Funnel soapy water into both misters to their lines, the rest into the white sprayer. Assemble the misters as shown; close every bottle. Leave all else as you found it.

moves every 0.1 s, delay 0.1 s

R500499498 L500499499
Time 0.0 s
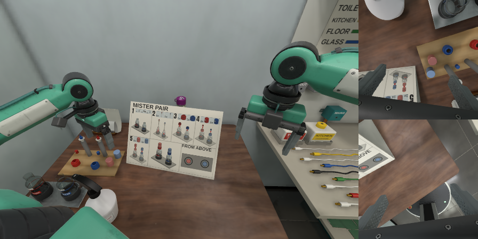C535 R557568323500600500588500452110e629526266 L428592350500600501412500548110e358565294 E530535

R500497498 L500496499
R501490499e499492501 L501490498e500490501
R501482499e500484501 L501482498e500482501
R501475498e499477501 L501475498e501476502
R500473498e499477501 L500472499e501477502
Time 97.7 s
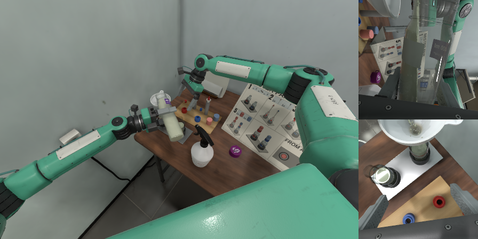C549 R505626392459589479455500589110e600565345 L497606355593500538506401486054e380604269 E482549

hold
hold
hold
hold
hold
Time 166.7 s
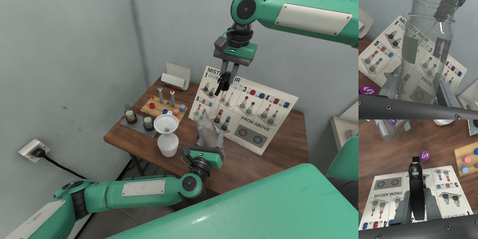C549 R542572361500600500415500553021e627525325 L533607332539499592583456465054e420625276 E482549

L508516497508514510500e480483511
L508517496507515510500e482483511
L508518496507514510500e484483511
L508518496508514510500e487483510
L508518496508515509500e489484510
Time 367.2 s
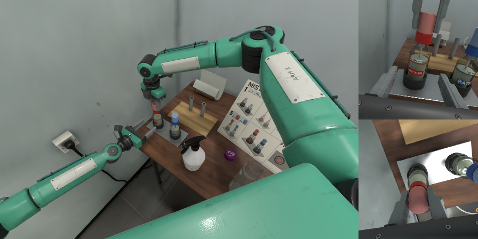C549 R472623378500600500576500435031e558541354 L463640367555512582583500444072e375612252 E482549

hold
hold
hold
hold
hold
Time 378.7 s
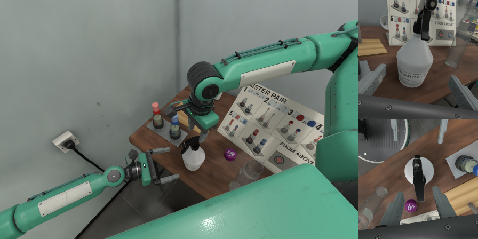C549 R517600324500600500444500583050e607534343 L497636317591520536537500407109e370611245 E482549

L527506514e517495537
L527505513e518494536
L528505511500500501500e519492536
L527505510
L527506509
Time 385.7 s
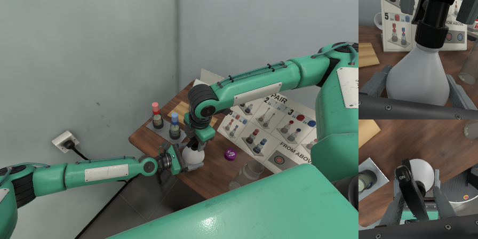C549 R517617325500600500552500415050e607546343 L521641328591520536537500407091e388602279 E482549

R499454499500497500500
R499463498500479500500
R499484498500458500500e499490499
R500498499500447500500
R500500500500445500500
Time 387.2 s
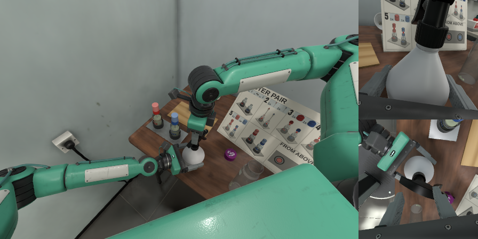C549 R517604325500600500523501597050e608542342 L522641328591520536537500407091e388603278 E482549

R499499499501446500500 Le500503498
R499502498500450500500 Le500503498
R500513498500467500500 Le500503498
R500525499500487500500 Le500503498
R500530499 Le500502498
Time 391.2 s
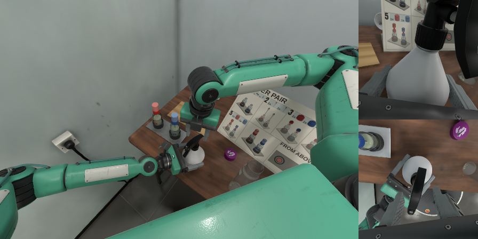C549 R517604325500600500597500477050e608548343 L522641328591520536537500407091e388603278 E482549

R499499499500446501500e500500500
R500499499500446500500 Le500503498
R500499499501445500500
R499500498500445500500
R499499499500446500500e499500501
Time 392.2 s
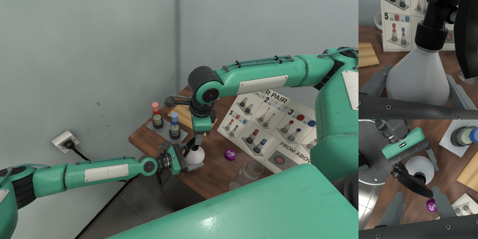C549 R517604325500600500484500599050e608549343 L521641328591520536537500407091e388603278 E482549

R499513499500467501500
R500525498
R501530498501498500500
R500528498501500500460
R499518498500500500460
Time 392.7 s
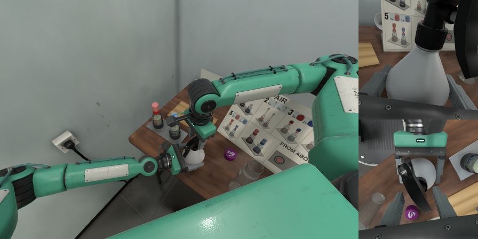C549 R517614325500600500447500585050e608554343 L521641328591520536537500407091e388603278 E482549

R499506499500500500460
R500500498500500500477
R500500498500504500500
R500500498499522499500e499499501
R500500498499542499500 Le500503498
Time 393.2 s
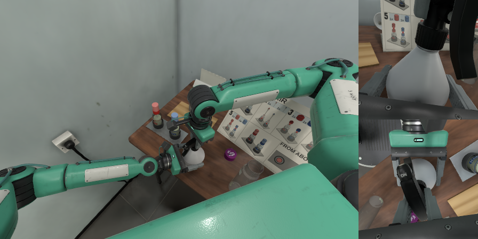C549 R517617325499600501452499588022e608556343 L522641328591520536537500407091e388603278 E482549

R500500498499553499500
R500500498499554500500
R500500498499555499500e499504500
R500500498499555499500 Le500501498
R500500498499555499500 Le500500500
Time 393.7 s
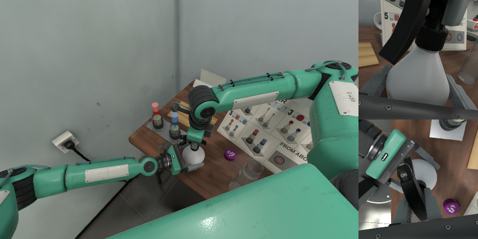C549 R517618325499600501542500591022e608558342 L522642328591520536537499407091e388604277 E482549

R500500498499555499500 Le500499502
R500500498499555499500 Le500502499
R500500498499551499500 Le500500500
R500500498499534499500
hold
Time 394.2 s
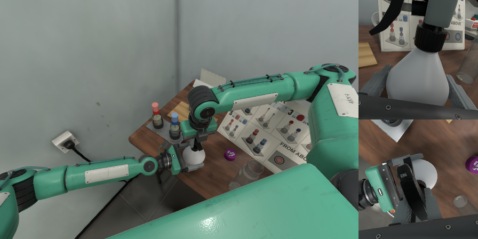C549 R517618325500600501597500522022e608560342 L522641328592521534535499406092e388605277 E482549

hold
L499500501500498500506
hold
hold
hold
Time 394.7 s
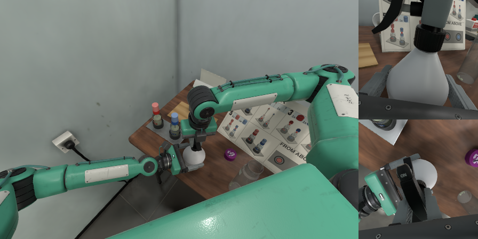C549 R517618325500600501599500516022e608561342 L522641328591520535536500407091e388604277 E482549

hold
hold
hold
hold
hold
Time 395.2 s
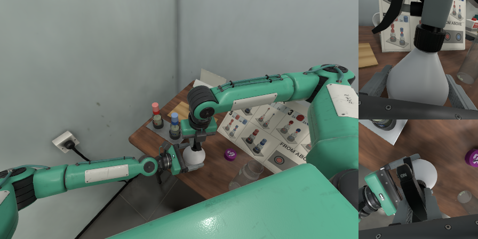C549 R517618325500600501599500516022e608561342 L522641328591520535536500407091e388604278 E482549

hold
hold
hold
hold
hold
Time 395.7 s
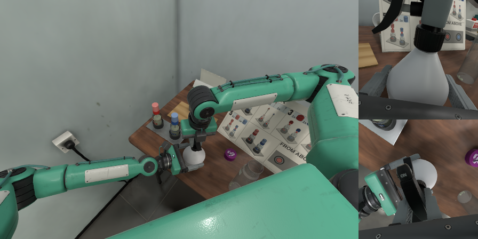C549 R517618325500600501599500516022e608561342 L522641328591520535536500407091e388603278 E482549

hold
hold
hold
hold
hold
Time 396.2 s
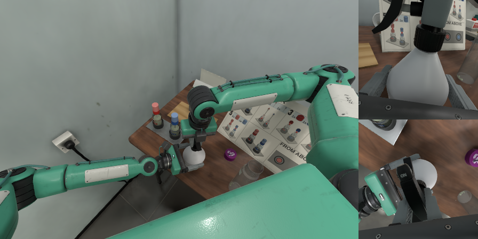C549 R517618325500600501599500516022e608561342 L522641328591520535536500407091e388603278 E482549

hold
hold
hold
hold
hold
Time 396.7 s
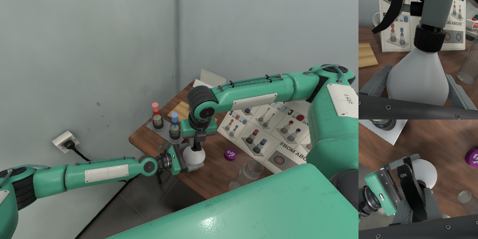C549 R517618325500600501599500516022e608561342 L522641328591520535536500407091e388603278 E482549

hold
hold
hold
hold
hold
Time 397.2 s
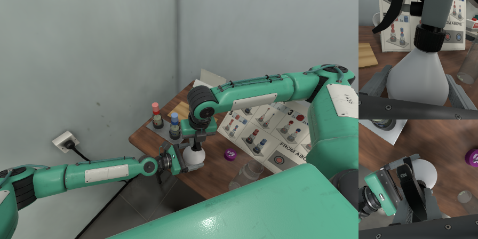C549 R517618325500600501599500516022e608561342 L522641328591520535536500407091e388603278 E482549

hold
hold
hold
hold
hold
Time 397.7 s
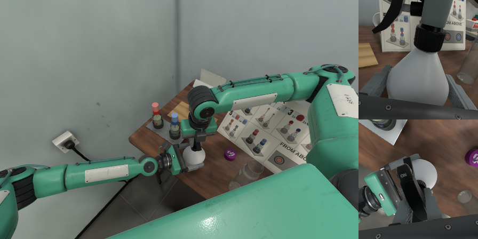C549 R517618325500600501599500516022e608561342 L522641328591520535536500407091e388603278 E482549

hold
hold
hold
hold
hold
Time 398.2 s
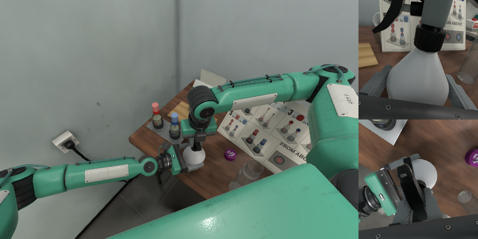C549 R517618325500600501599500516022e608561342 L522641328591520535536500407091e388603278 E482549

hold
hold
hold
hold
hold
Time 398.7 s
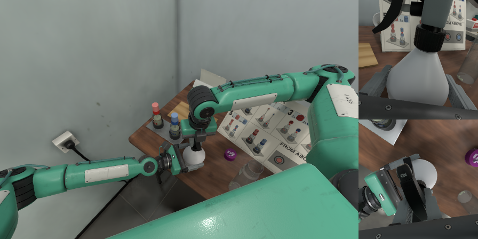C549 R517618325500600501599500516022e608561342 L522641328591520535536500407091e388603278 E482549

hold
hold
hold
hold
hold
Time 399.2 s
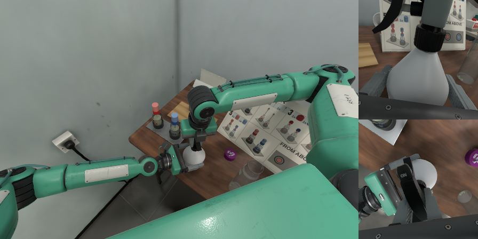C549 R517618325500600501599500516022e608561342 L522641328591520535536500407091e388603278 E482549

hold
hold
hold
hold
hold
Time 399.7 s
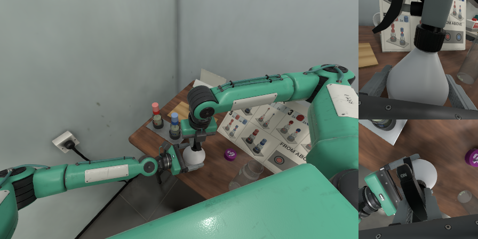C549 R517618325500600501599500516022e608561342 L522641328591520535536500407091e388603278 E482549

hold
hold
hold
hold
hold
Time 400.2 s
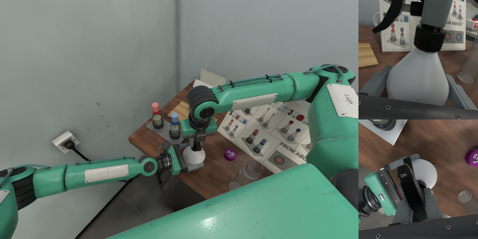C549 R517618325500600501599500516022e608561342 L522641328591520535536500407091e388603278 E482549

hold
hold
hold
hold
hold
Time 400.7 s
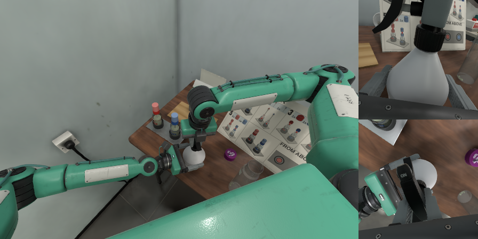C549 R517618325500600501599500516022e608561342 L522641328591520535536500407091e388603278 E482549

hold
hold
hold
hold
hold
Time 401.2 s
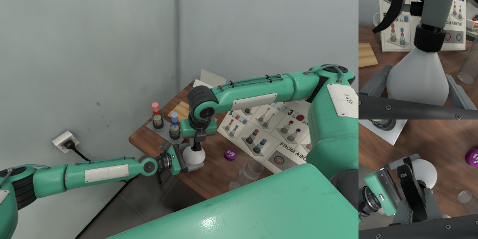C549 R517618325500600501599500516022e608561342 L522641328591520535536500407091e388603278 E482549

hold
hold
hold
hold
R499500498499510500500
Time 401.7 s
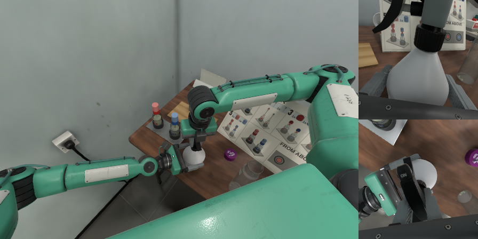C549 R517618325500600501599500516022e608561342 L522641328591520535536500407091e388603278 E482549

R499500498499518500500
R499500499500515500500 L499500501501499500506
hold
R500500499500504500500
hold
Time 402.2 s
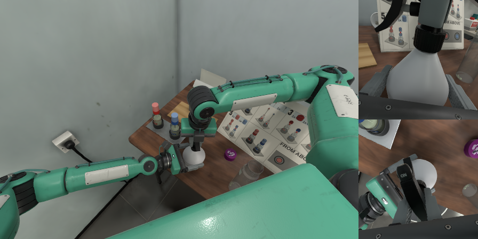C549 R517618325500600501600500501022e608561342 L522641328592521533534500406090e388606275 E482549

hold
L498500502500497499500
hold
hold
L498500501
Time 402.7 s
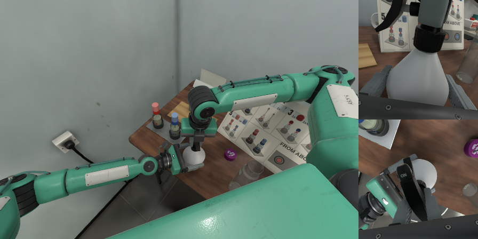C549 R517618325500600501600500501022e608561342 L522641328592520534534500406090e388608274 E482549

hold
hold
hold
hold
hold
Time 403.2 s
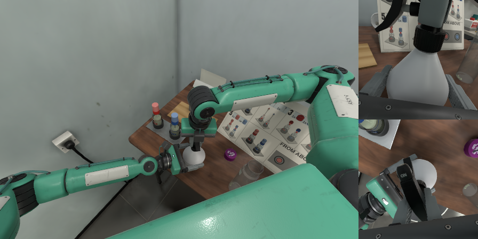C549 R517618325500600500600500501022e608561342 L522641328592520534534500406090e388607274 E482549

hold
hold
hold
hold
hold
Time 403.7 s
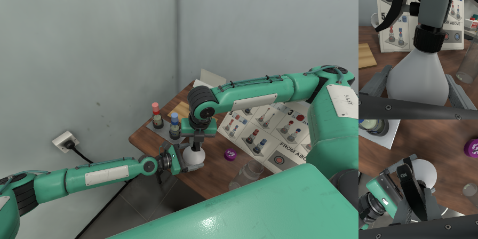C549 R517618325500600500600500500022e608561342 L522641328592520534534500406090e388607274 E482549

hold
hold
hold
hold
hold
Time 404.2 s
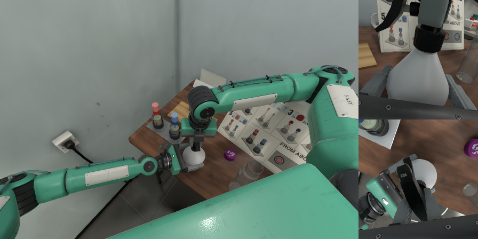C549 R517618325500600500600500500022e608561342 L522641328592520534534500406090e388607274 E482549

hold
hold
L498500501500497500520
hold
hold
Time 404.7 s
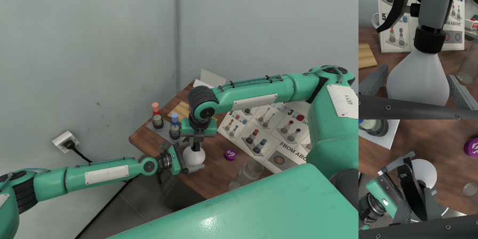C549 R517618325500600500600500499022e608561342 L522641328592520535535500407110e388606276 E482549

hold
R499500499500499499500
R499500499500483500500e498497501 L489497495
R500500500500462500500 L476493490
R500500499500463500500 L465491486500500499500e474528447
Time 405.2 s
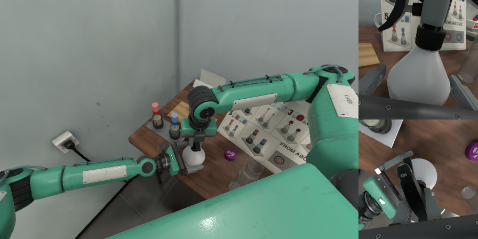C549 R517618325499600500599501514022e608561342 L518641327591520536537500407110e387603277 E482549

R499499498500482500528 L464490484e476533439
R499499498500495499500 L463490484e478522445
L466487486e479508458
L468483487e479498467
L470478488e478490474
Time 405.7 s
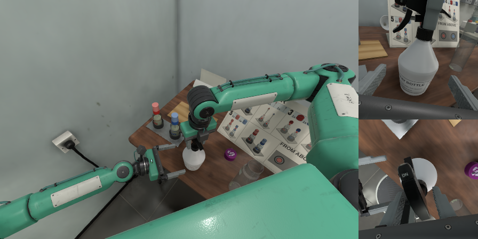C549 R517618325500600500592500538050e608560342 L500635320591520536537500407110e374611252 E482549

R500499499 L472473489e478484479
L473471489e479483481
L481478492e485487486
L492490496e495496494
R500490500 Le501501499
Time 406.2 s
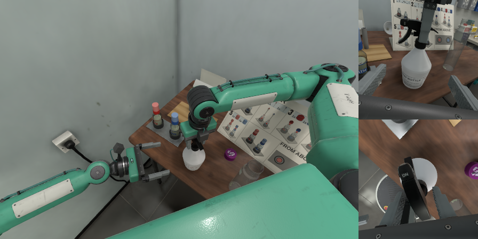C549 R517618325500600500592500538050e608560343 L487624315591520536537500407110e363603241 E482549

R500477500
R500468499
R500466498
R500476499
R500489499
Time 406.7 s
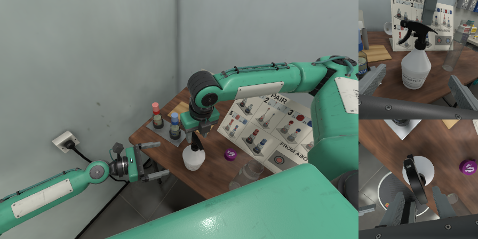C549 R517605325500600501592500538050e608555343 L487624315591520536537500407110e363603241 E482549

hold
R500499499
hold
B498500498
B488500489
